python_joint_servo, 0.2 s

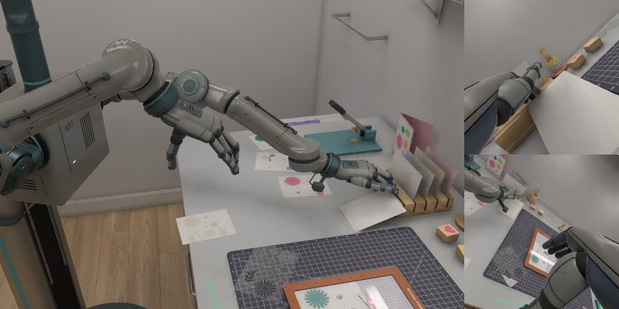R joints 155 59 57 113 81 85 -168, 493 -181 1070, 0 0 -100, 98 22 0, 93, tips 15 -10 122, 21 103 119, 4 105 123, -13 105 119, -28 101 98. L joints 96 3 36 38 50 31 -95, 847 129 806, 47 8 -88, -87 -12 -47, 0, tips 56 -104 74, 21 -104 119, 4 -106 123, -12 -106 119, -32 -100 99. Torso joints 679. Camera 700 -842 1508, -19 83 -52, 98 21 -2
right.servo_j([2.697, 1.035, 0.987, 1.966, 1.412, 1.477, -2.935])
right.gripper.move(0.093)
right.move_thumb(0.015, -0.010, 0.122)
right.move_index(0.021, 0.103, 0.119)
right.move_middle(0.004, 0.105, 0.123)
right.move_ring(-0.013, 0.105, 0.119)
right.move_little(-0.028, 0.101, 0.098)
left.servo_j([1.684, 0.060, 0.635, 0.667, 0.866, 0.533, -1.653])
left.gripper.move(0.000)
left.move_thumb(0.056, -0.104, 0.074)
left.move_index(0.021, -0.104, 0.119)
left.move_middle(0.004, -0.106, 0.123)
left.move_ring(-0.012, -0.106, 0.119)
left.move_little(-0.032, -0.100, 0.099)
torso.move(0.679)

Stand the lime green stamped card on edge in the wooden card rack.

left.servo_j([1.737, 0.081, 0.614, 0.783, 0.784, 0.572, -1.556])
left.move_middle(0.005, -0.103, 0.124)
